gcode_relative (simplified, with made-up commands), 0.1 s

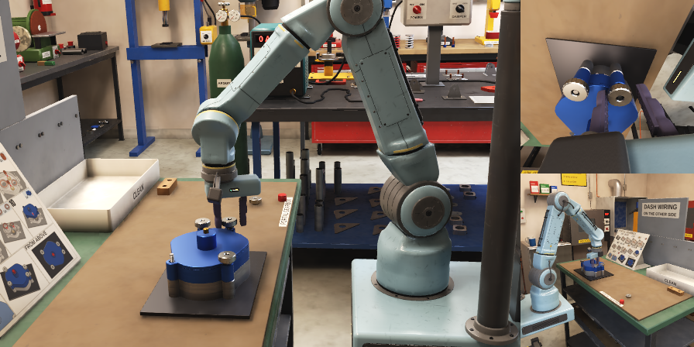R 440 75 103, 1 0 -100, -95 -31 -1, 37. Base. Camera 203 1221 563, 13 -95 -30, -99 -13 -3

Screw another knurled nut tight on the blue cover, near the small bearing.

G91 G1 X-3.2 Y3.7 Z0.3 A-0.2 B0.4 C12.4 S37.2
